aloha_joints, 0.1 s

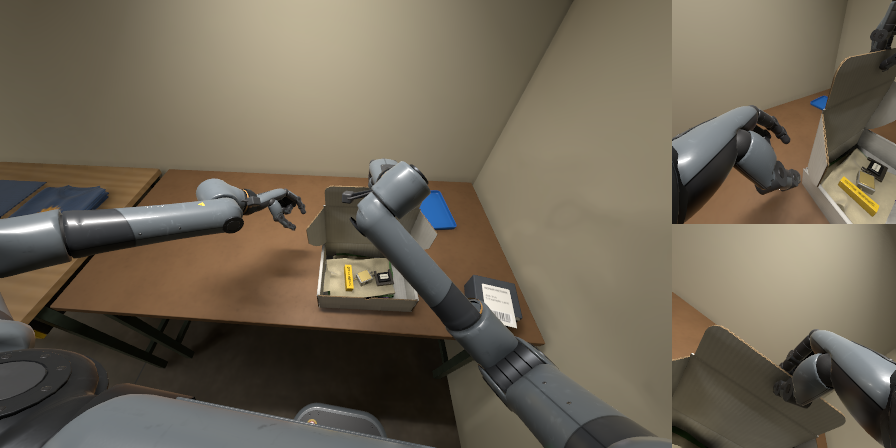R joints 30 15 -38 111 -7 -80 44, 607 -14 335, 33 4 -94, 94 10 34, 0, tips 17 36 123, 24 50 124, 6 51 124, -13 51 122. L joints 44 80 -68 112 75 -15 47, 580 198 228, -3 -57 -82, -99 15 -7, 26, tips 17 -17 124, 26 -75 125, 6 -44 75, -13 -40 67. Torso joints 833. Base. Head 9 49. Camera 128 12 745, 65 10 -75, 15 -99 0
[0.760, 1.402, -1.189, 1.961, 1.305, -0.253, 0.825, 0.27, 0.017, -0.017, 0.124, 0.026, -0.075, 0.125, 0.006, -0.044, 0.075, -0.013, -0.040, 0.067, 0.515, 0.256, -0.669, 1.931, -0.130, -1.395, 0.775, 0.00, 0.017, 0.036, 0.123, 0.024, 0.050, 0.124, 0.006, 0.051, 0.124, -0.013, 0.051, 0.122, 0.833, 0.000, 0.000, 0.000, 0.151, 0.852]

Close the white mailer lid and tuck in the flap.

[0.759, 1.403, -1.188, 1.962, 1.302, -0.253, 0.827, 0.27, 0.017, -0.017, 0.124, 0.026, -0.075, 0.125, 0.006, -0.044, 0.075, -0.013, -0.040, 0.066, 0.504, 0.261, -0.675, 1.938, -0.148, -1.379, 0.783, 0.01, 0.019, 0.051, 0.117, 0.023, 0.041, 0.121, 0.006, 0.050, 0.123, -0.013, 0.046, 0.120, 0.833, 0.000, 0.000, 0.000, 0.151, 0.852]
